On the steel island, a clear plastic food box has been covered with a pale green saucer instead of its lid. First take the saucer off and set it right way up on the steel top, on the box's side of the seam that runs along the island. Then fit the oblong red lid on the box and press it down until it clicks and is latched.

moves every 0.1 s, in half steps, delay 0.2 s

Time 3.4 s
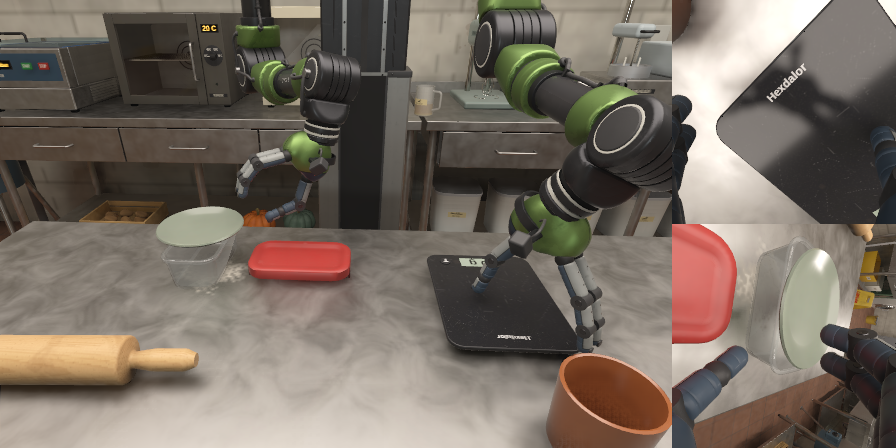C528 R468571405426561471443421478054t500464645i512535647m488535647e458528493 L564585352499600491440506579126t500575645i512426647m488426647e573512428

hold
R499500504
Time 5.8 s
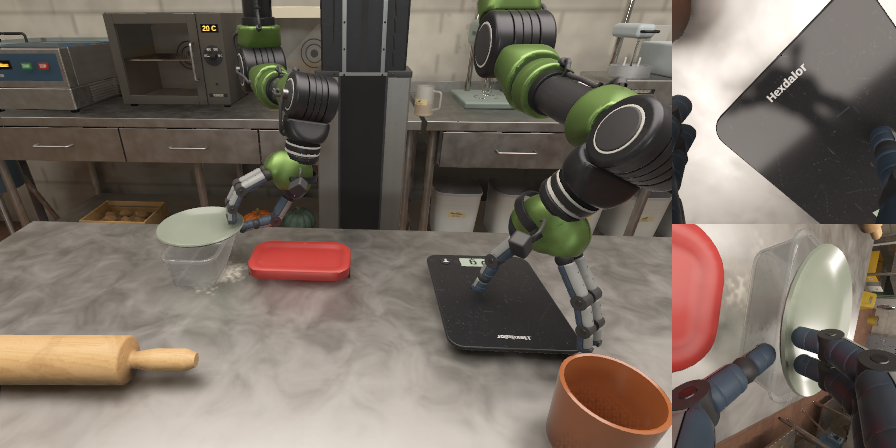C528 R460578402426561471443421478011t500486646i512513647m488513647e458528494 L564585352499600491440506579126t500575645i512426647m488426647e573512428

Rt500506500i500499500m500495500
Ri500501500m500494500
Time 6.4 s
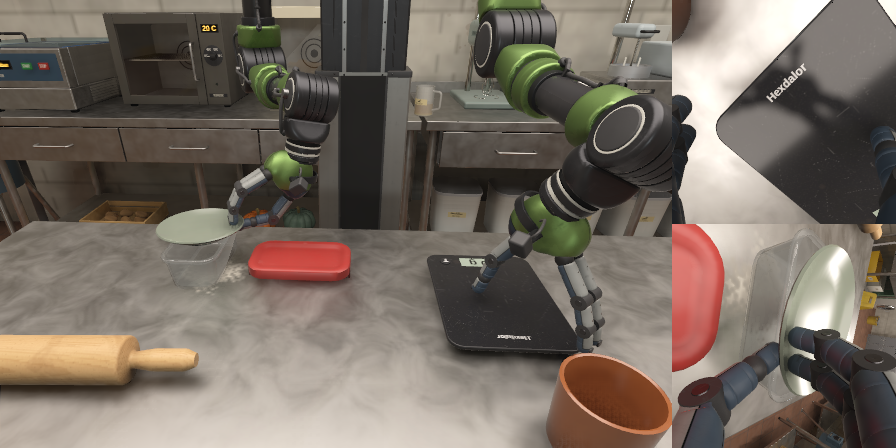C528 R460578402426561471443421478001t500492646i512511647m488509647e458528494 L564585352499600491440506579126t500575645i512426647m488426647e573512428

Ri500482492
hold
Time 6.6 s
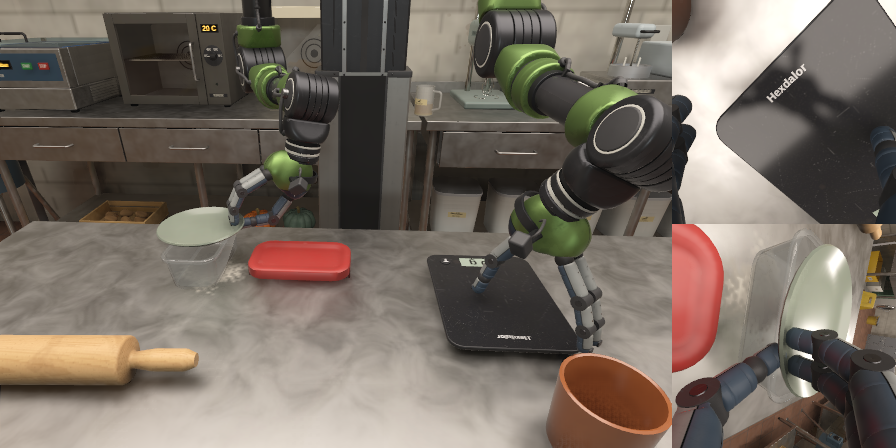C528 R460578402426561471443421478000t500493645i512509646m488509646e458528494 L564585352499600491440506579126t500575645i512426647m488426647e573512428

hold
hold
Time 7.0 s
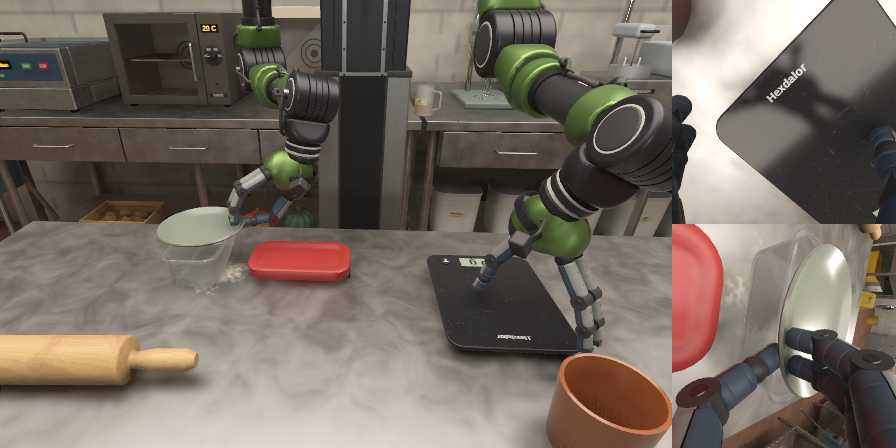C528 R460578402426561471443421478000t500493645i512509646m488509646e458528494 L564585352499600491440506579126t500575645i512426647m488426647e573512428

R479432494
R471412492
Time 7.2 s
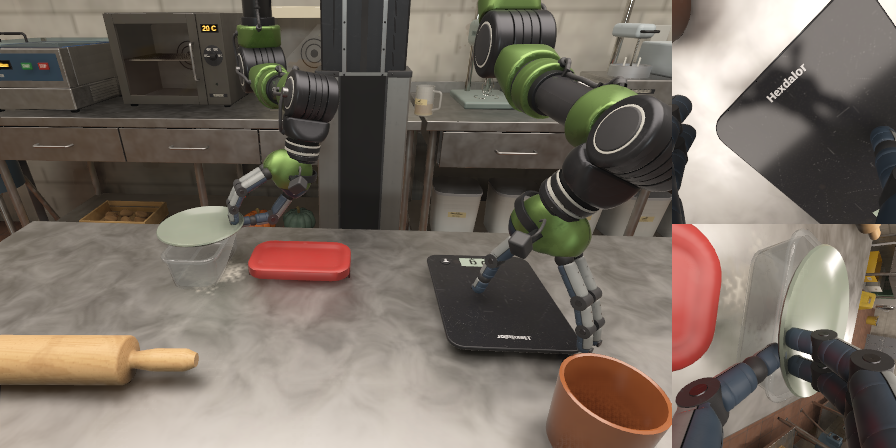C528 R460577402426561471443421478000t500493645i512509646m488509646e458528494 L564585352499600491440506579126t500575645i512426647m488426647e573512428

R471392492500496500500
R469384498500492500500t500518490i500481491m500482491
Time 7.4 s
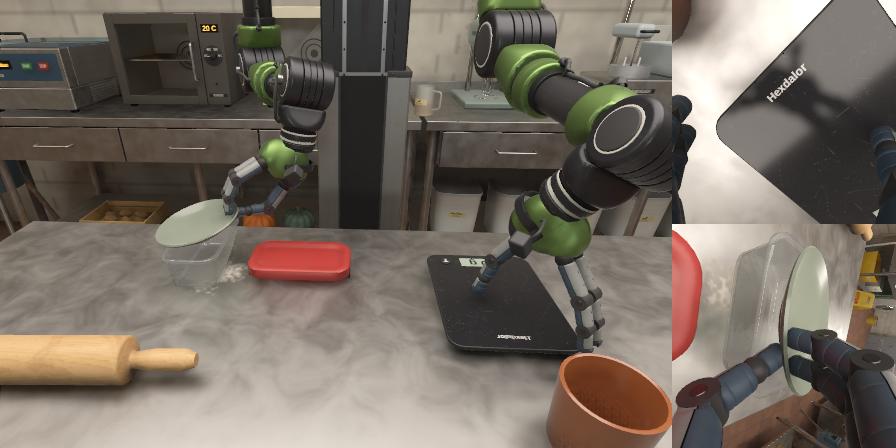C528 R458571401427561471443421478000t500494644i512509646m488509646e458528494 L564585352499600491440506579126t500575645i512426647m488426647e573512428

R446400508500484500500
R412428520500478500500
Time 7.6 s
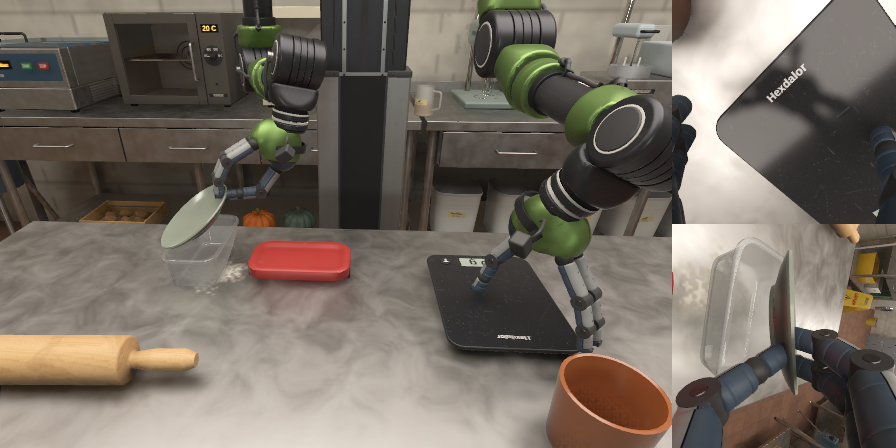C528 R456563400427562470443421477000t500495643i512510647m488509647e458528494 L564585352499600491440506579126t500575645i512426647m488426647e573512428

R382462531499474502500
R368486535499472502500t500516492i500479490m500480490
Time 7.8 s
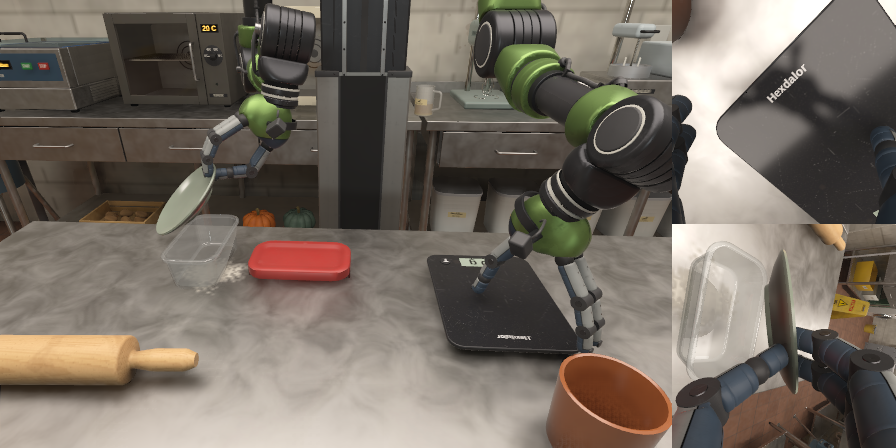C528 R452554401429562467444422474000t500496643i512510647m488509647e459528495 L564585352499600491440506579126t500575645i512426647m488426647e573512428

R364500538499472504500
R362506536499472502500
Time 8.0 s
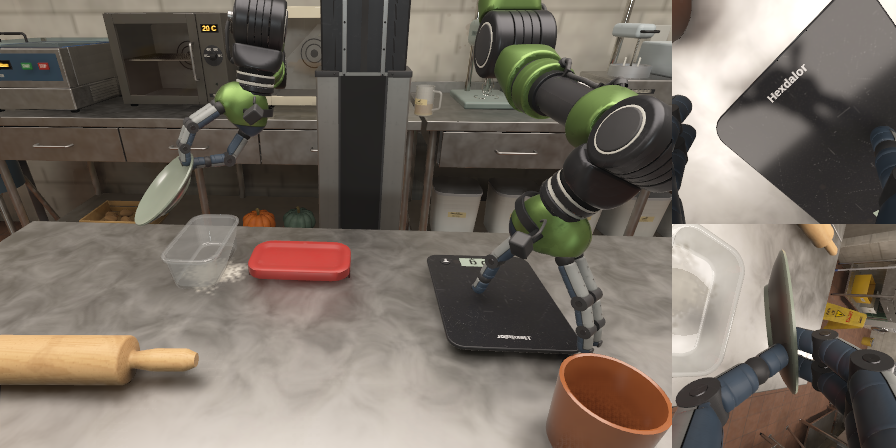C528 R442552403432562462445422470000t500496643i512510647m488509647e459527500 L564585352499600491440506579126t500575645i512426647m488426647e573512428

R364516536499470504500
R371528534499470502500
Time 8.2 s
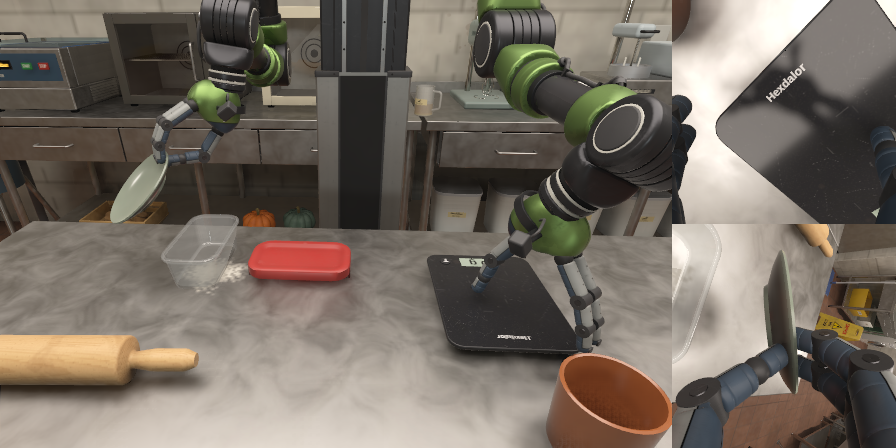C528 R430552406435562456448422465000t500495643i512510647m488509647e461526506 L564585352499600491440506579126t500575645i512426647m488426647e573512428

R397562529499470504500
R427592524499472502500
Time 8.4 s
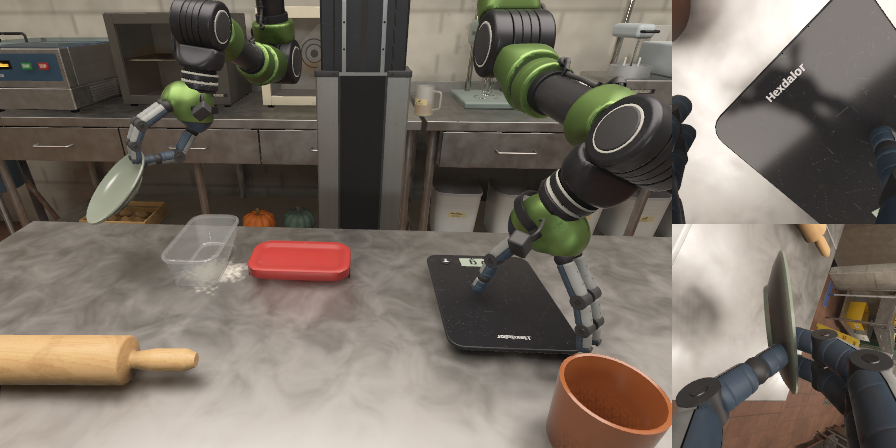C528 R419553408439562451451422461000t500495643i512510647m488509647e466526509 L564585352499600491440506579126t500575645i512426647m488426647e573512428

R462614519499474502500
R488616515499480502500
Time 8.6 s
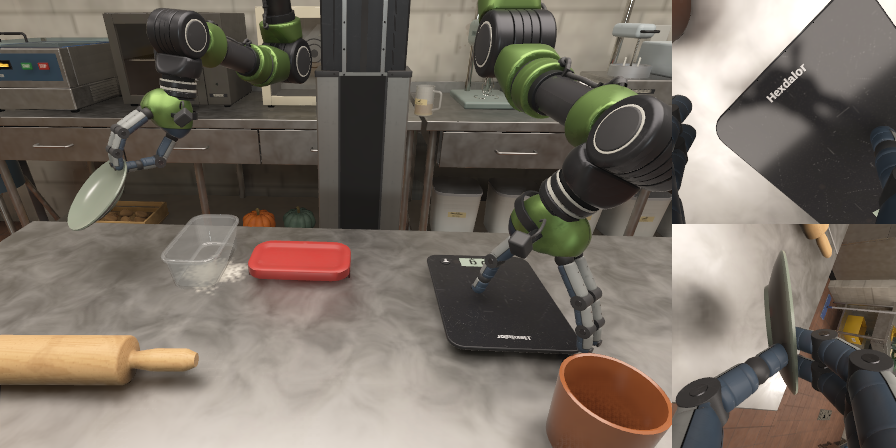C528 R411558410444562445455422457000t500495643i512510647m488509647e470525509 L564585352499600491440506579126t500575645i512426647m488426647e573512428

R504604518499486502500t500515493i500479489m500480489
R512590518
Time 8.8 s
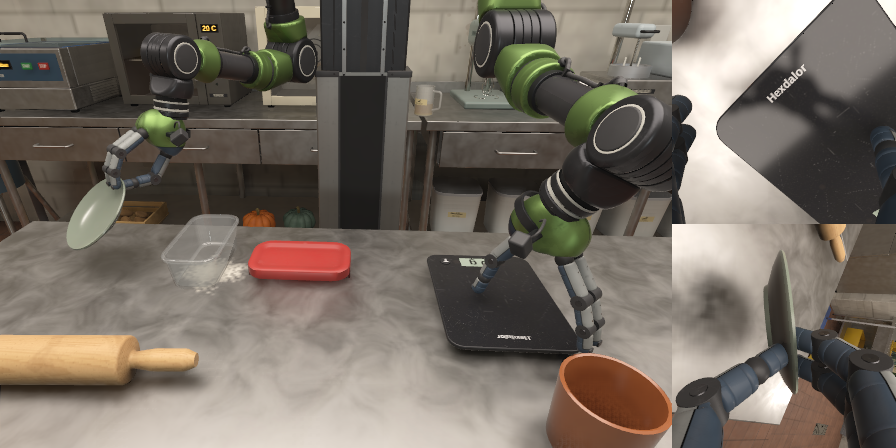C528 R408567411448562441459422454000t500495643i512510647m488509647e474525509 L564585352499600491440507579126t500575645i512426647m488426647e573512428

R514572518498496499500
R514558518
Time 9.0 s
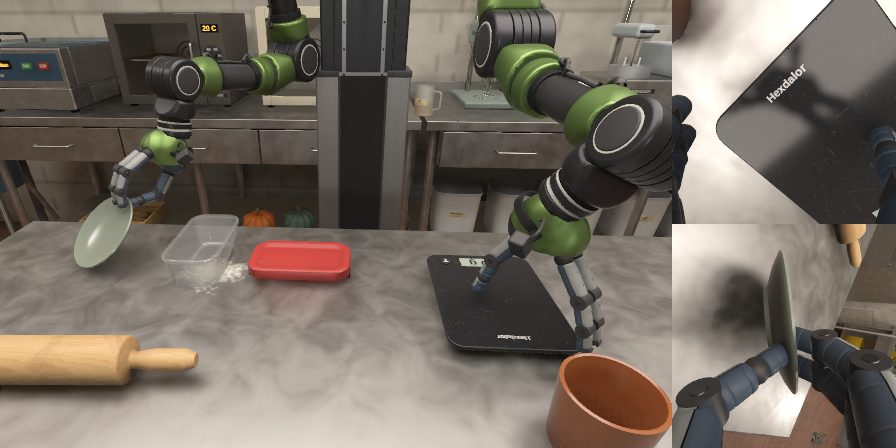C528 R408576412450562440461421452000t500495643i512510647m488509647e475524510 L564585352499600491440507579126t500575645i512426647m488426647e573512428

R514550518500498500500
R512546518
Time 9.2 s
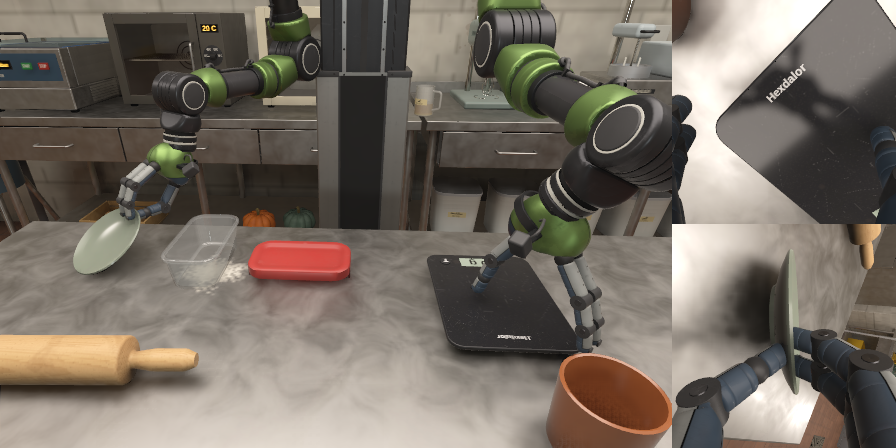C528 R409582413450562439461421452000t500495644i512510647m488509646e476524511 L564585352499600491440506579126t500575645i512426647m488426647e573512428

R509542513
R507538512
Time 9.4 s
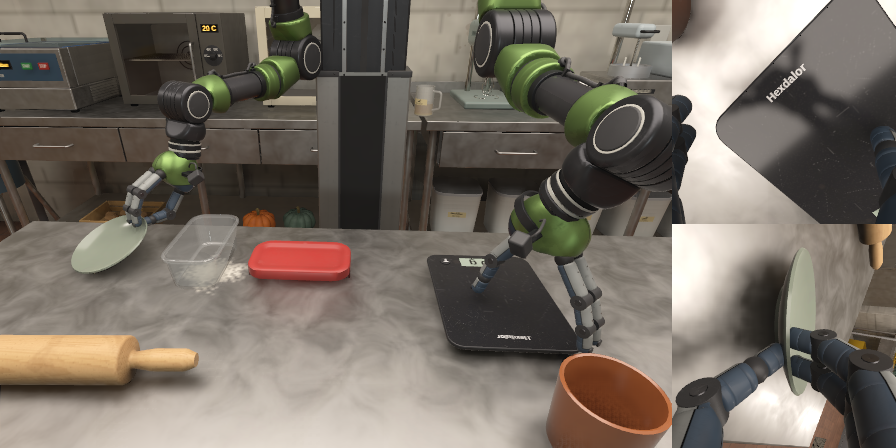C528 R410586414451561438461421452000t500494644i512509646m488508646e477523512 L564585352499600491440506579126t500575645i512426647m488426647e573512428

R504526507t500518491i500481491m500482491
hold
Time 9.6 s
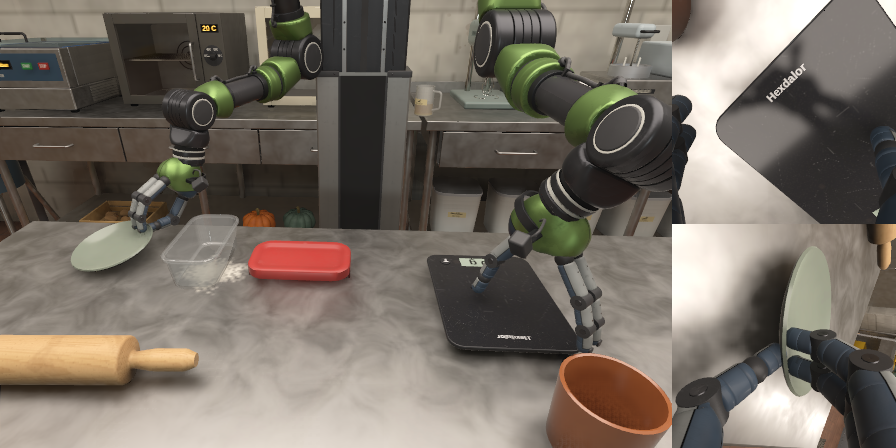C528 R411589415451561438462421452000t500493645i512509646m488508646e477523513 L564585352499600491440507579126t500575645i512426647m488426647e573512428

hold
hold
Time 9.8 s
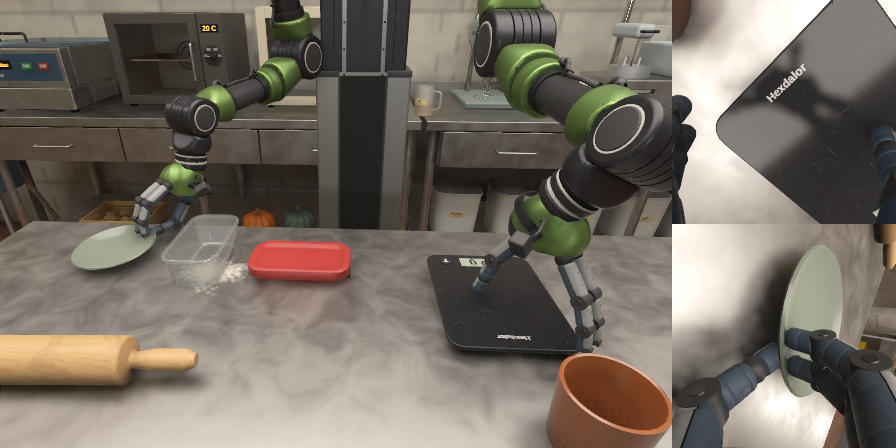C528 R412592416451561438462421452000t500493645i512508646m488508646e477523513 L564585352499600491440506579126t500575645i512426647m488426647e573512428

hold
Rt500510495i500491496m500491496
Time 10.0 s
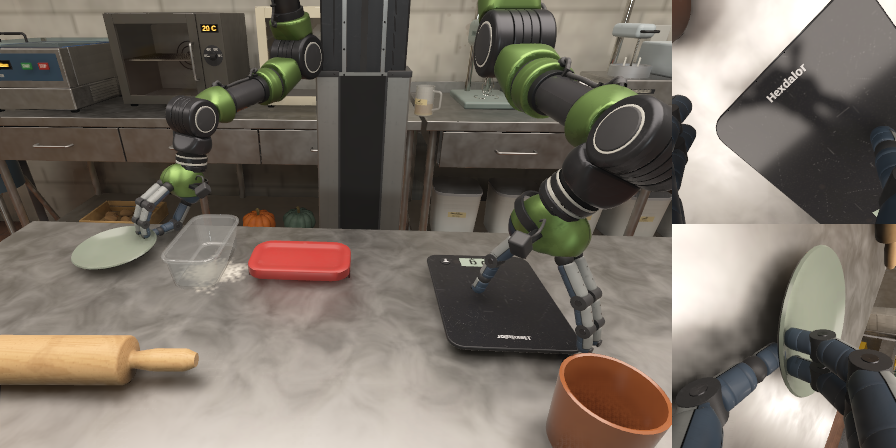C528 R412592416451561438462421452000t500493645i512508646m488508646e477523513 L564585352499600491440506579126t500575645i512426647m488426647e573512428

R499498502t500501500i500499500m500499500
Rt500499500i500501500m500502500
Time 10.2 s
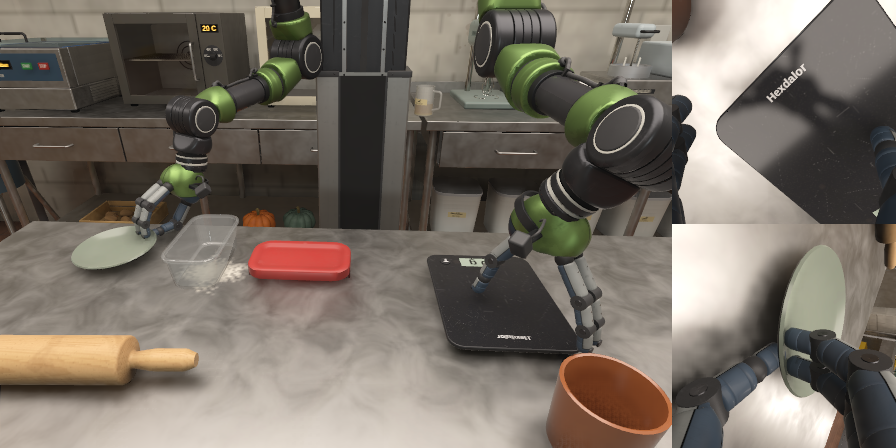C528 R412592416451561438462421452000t500493645i512508646m488508646e477523513 L564585352499600491440506579126t500575645i512426647m488426647e573512428

Rt500498500i500503500m500503500
Rt500497499i500504499m500504499
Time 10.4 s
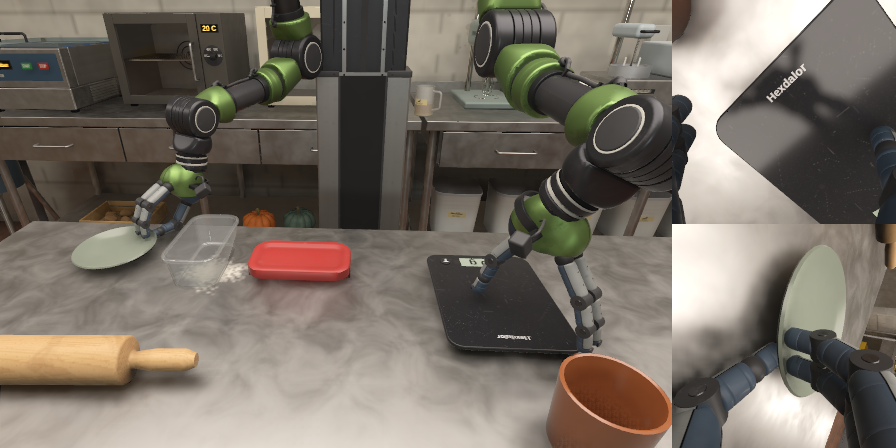C528 R412592416451562438462421452001t500491646i512509646m488508646e477523513 L564585352499600491440506579126t500575645i512426647m488426647e573512428

Rt500494499i500506500m500505500
Rt500494499i500504500
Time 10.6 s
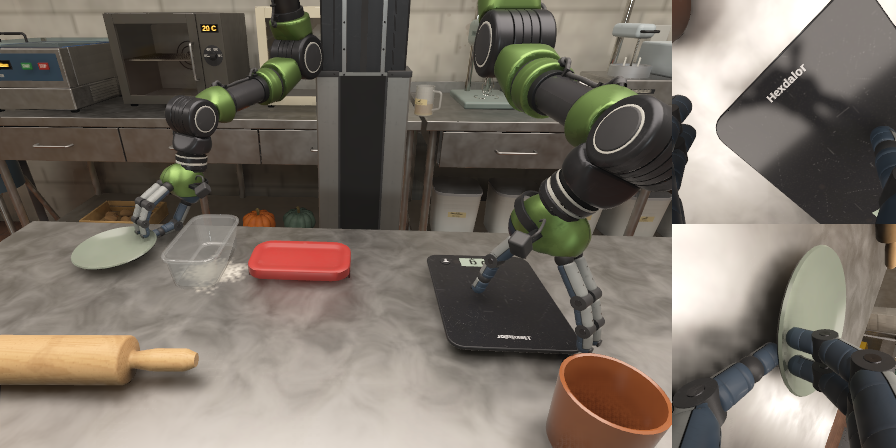C528 R412592416451562438462421452004t500490646i512511646m488510646e477523513 L564585352499600491440506579126t500575645i512426647m488426647e573512428

Rt500494500m500503501
hold
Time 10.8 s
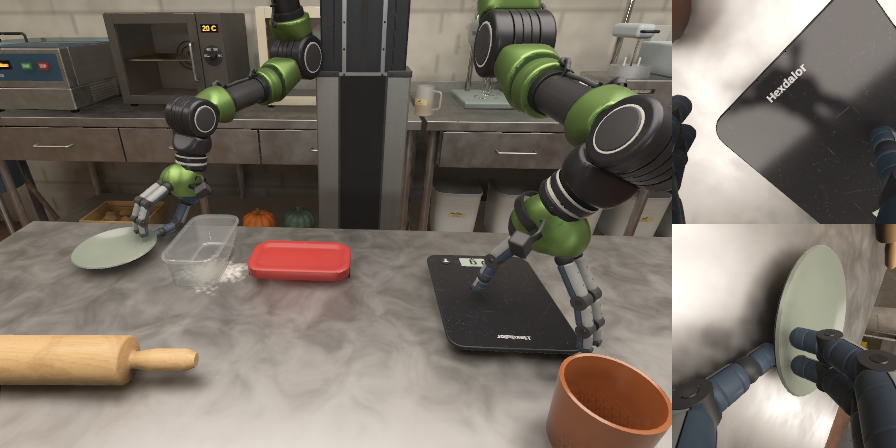C528 R412592416451562438462421452010t500486645i512514646m488513646e477523513 L564585352499600491440506579126t500575645i512426647m488426647e573512428

R499496502
R499494502t500497501
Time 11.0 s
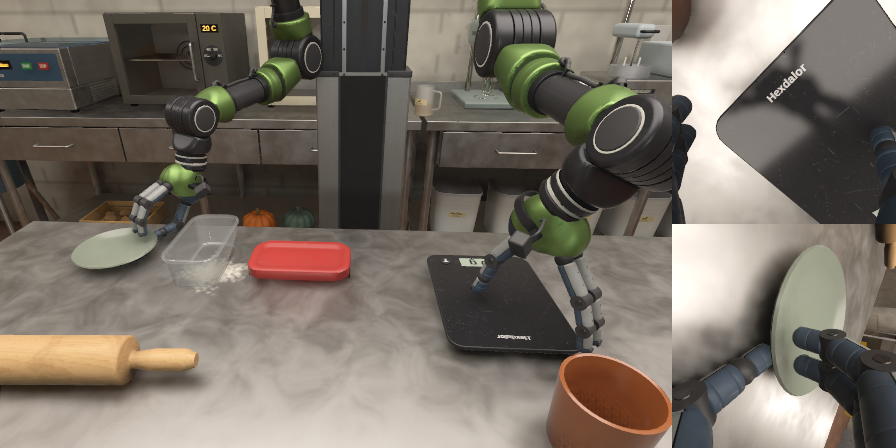C528 R412592416451562438462421452013t500484645i512515646m488514646e477523513 L564585352499600491440506579126t500575645i512426647m488426647e573512428

R498492499
R498492499t500495500i500503500m500503500
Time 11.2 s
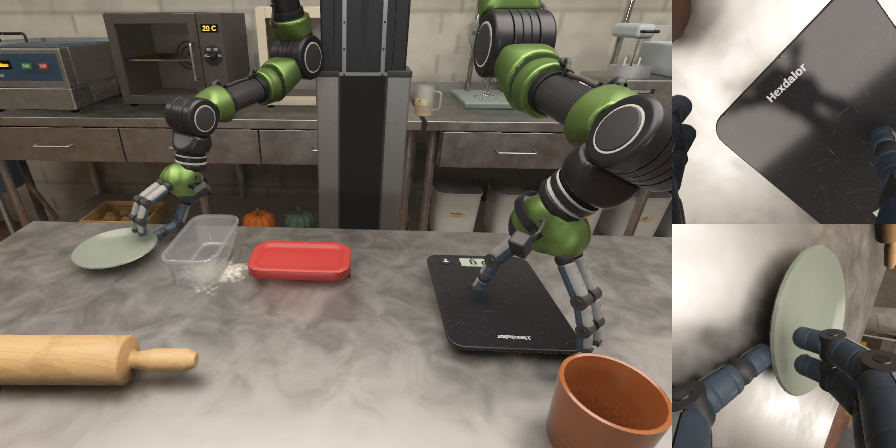C528 R412591416451562438462421452015t500483645i512515646m488515646e477523513 L564585352499600491440506579126t500575645i512426647m488426647e573512428

Rt500496500
R501494502t500497500
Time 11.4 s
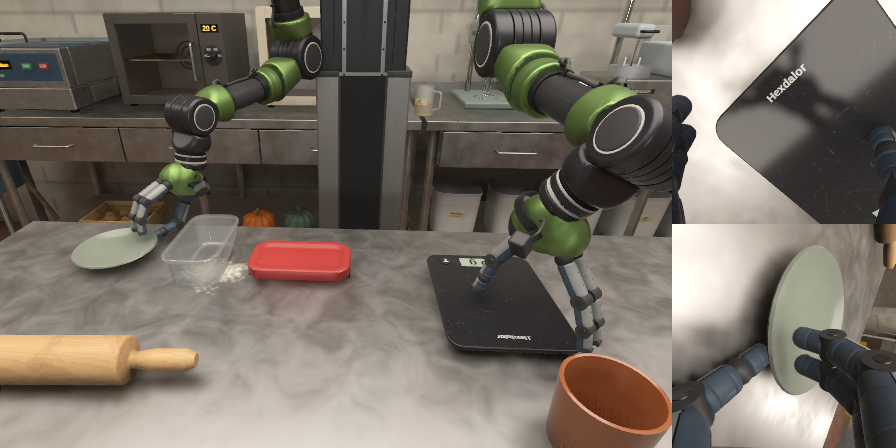C528 R411591416451562439462421452016t500482645i512515646m488515646e477523513 L564585352499600491440506579126t500575645i512426647m488426647e573512428

R504494507502500499500
R509492515506500493500t500500501
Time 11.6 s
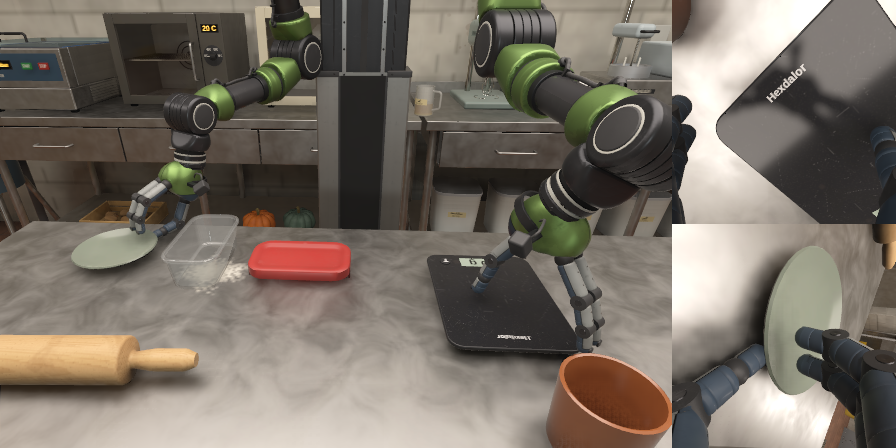C528 R411590416451562439462421452021t500479645i512517646m488517646e477523513 L564585352499600491440506579126t500575645i512426647m488426647e573512428

R513486522511500489500
R513480528516500486500t500503500
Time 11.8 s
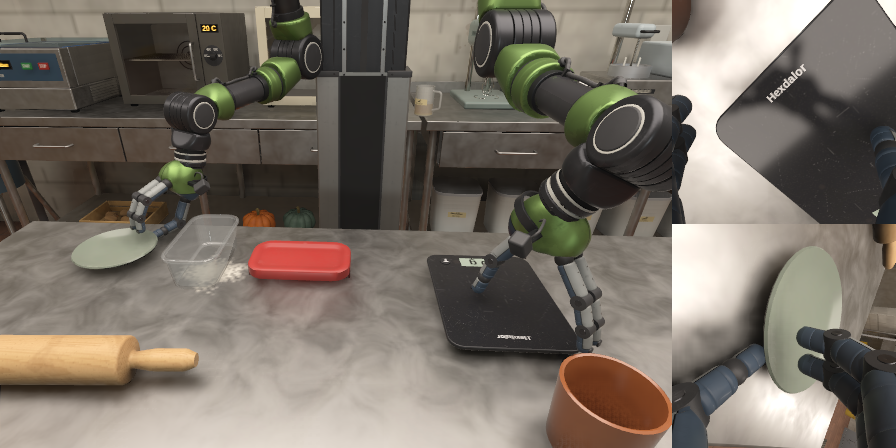C528 R412590416451562439461422451023t500478645i512518646m488517646e477523513 L564585352499600491440506579126t500575645i512426647m488426647e573512428

R513474528521500485500
R508474523518500486500
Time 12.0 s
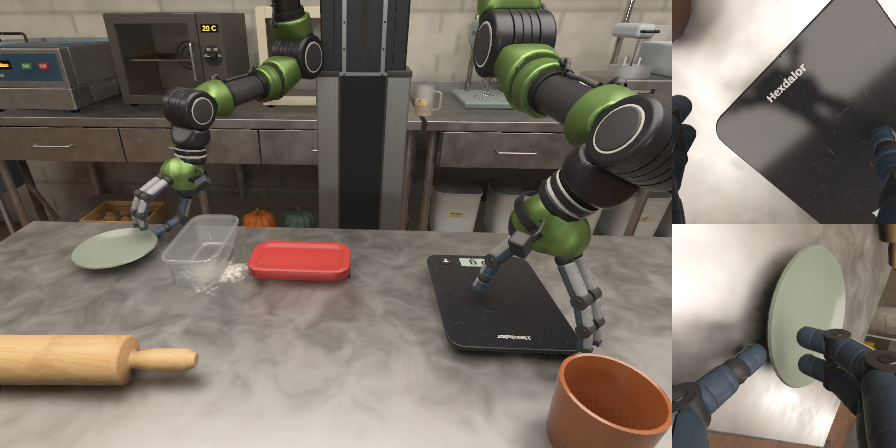C528 R413589418453566441459425449022t500478646i512518646m488517646e477523513 L564585352499600491440507579126t500575645i512426647m488426647e573512428

hold
hold
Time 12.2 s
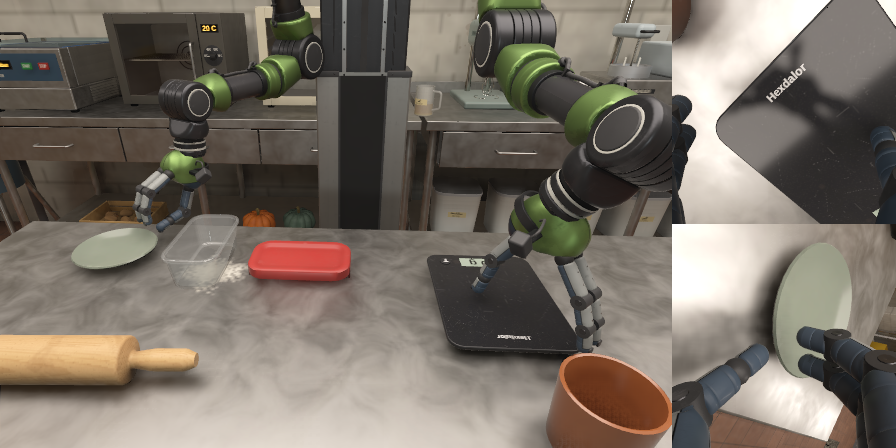C528 R414587420456571445456430444021t500480646i512518646m488517646e478523513 L564585352499600491440506579126t500575645i512426647m488426647e573512428

Rt500501500
hold
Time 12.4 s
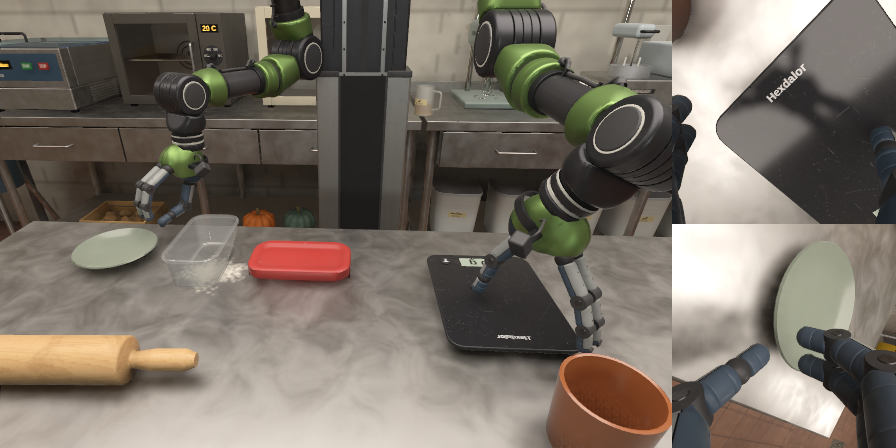C528 R414586421458574447454433442020t500481646i512518646m488517646e477523512 L564585352499600491440506579126t500575645i512426647m488426647e573512428

hold
R499478502t500491500i500509500m500509500 L481490501495498505500t500497500i500501500m500501500
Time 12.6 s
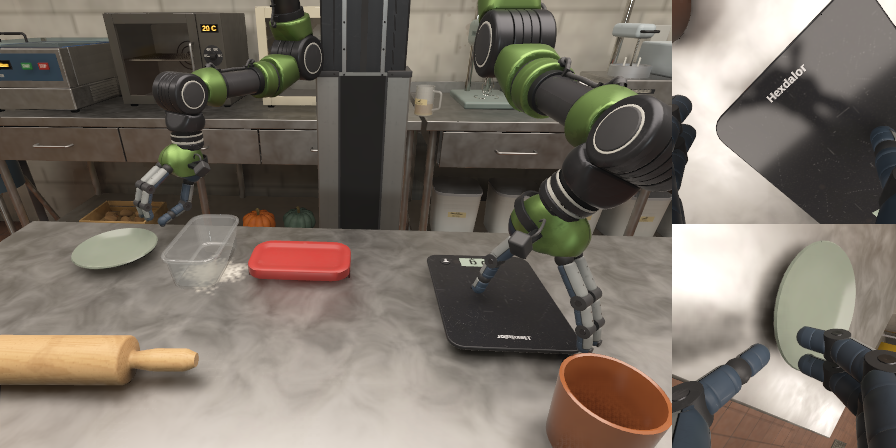C528 R414586421458574448454433442020t500481646i512518646m488517646e477523512 L564585352499600491440507579126t500575645i512426647m488426647e573512428

R497456503500502500500t500483500i500517500m500517500 L458482501489498510500t500489504i500508503m500508503
R486430515500508500500t500478500i500521500m500522500 L428472506481498518500t500497500i500503500m500503500
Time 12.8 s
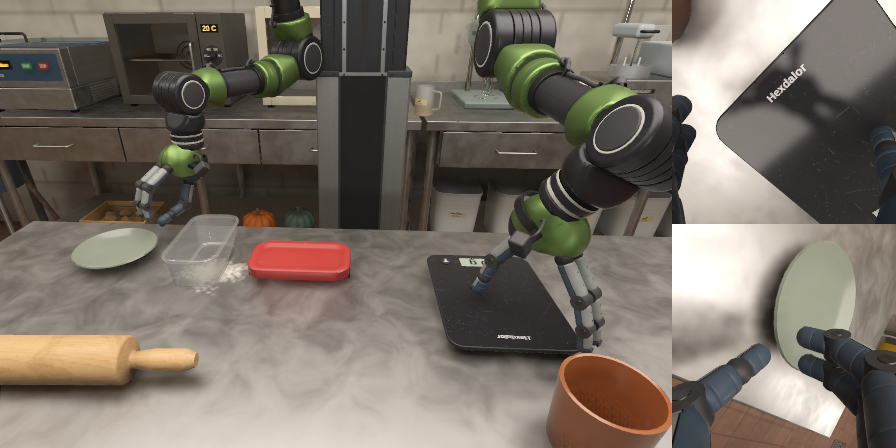C528 R414586421458574448454433442020t500481646i512518646m488518646e477524512 L564585352499600491440507579126t500575645i512426647m488426647e573512428

R469416529500514500500i500516500 L405464514477502525500t500491502i500508502m500508502
R453414545500524500500 L389462528475508533500t500478504i500517504m500517504
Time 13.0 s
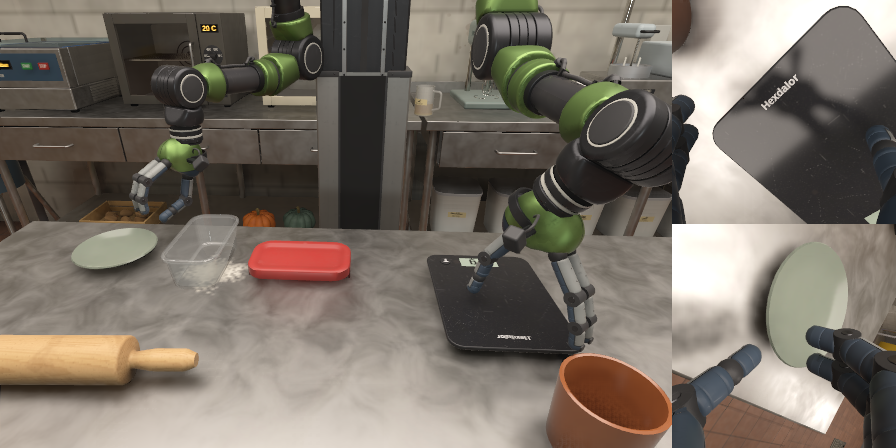C528 R414582421458574448453433442040t500471646i512528646m488527647e477523512 L560584352496599487439507579123t500570647i512429648m488429648e572513430

R440424554500528500500 L382464539476516535500t500499500i500501500m500501500
R443442551500528500500 L379472551480524536500t500488501i500509501m500509501
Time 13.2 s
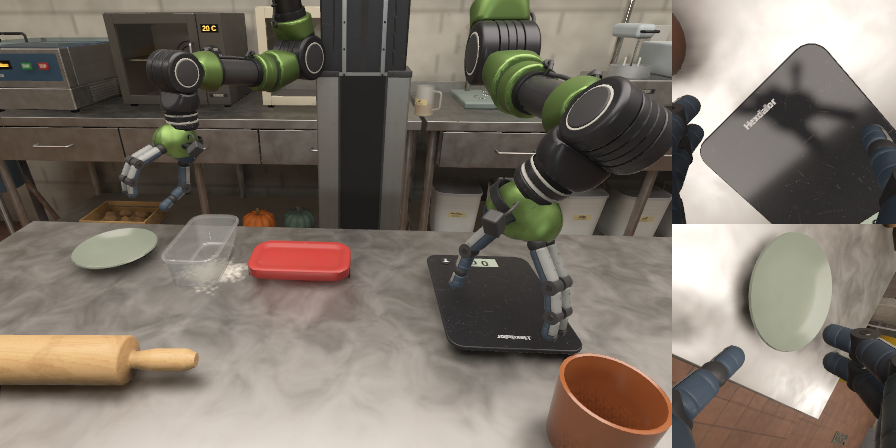C528 R411575424456574450451433444061t500460646i512538646m488538647e478523512 L552581353489598481438508578117t500567647i512433648m488433648e571515434

R454458542500522500500 L381480557482530537500t500514495i500491496m500491496
R472474526 L383486566487532534500t500500499i500500499m500500499
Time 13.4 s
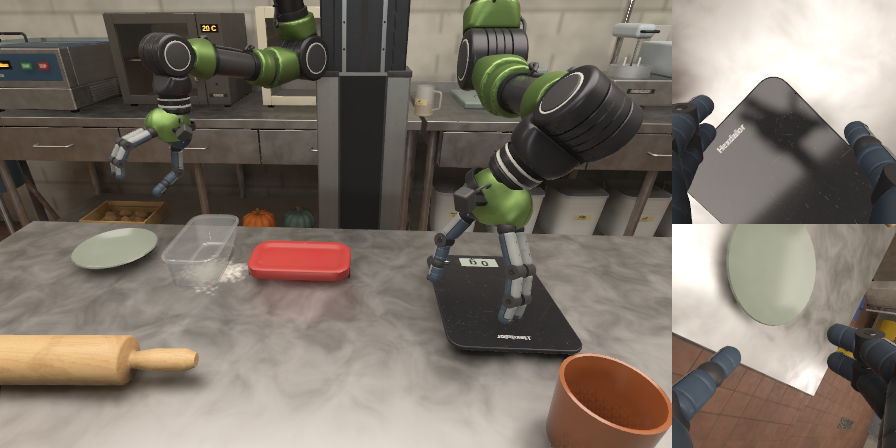C528 R406569428452574453446433449064t500459646i512540646m488540646e480523510 L542578356479594475441508581103t500559650i512439650m488439650e569519440

L387490574489534532500t500512496i500491497m500491497
L389492582492534529500t500507498
